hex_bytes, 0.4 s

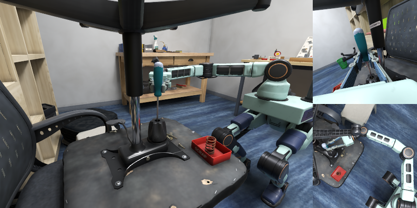R 7 114 494, -7 1 -100, -100 -2 7, 21. Base. Camera 886, 0 33 94, 100 0 0

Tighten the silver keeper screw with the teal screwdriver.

7F47A7817354804805FFF800800800
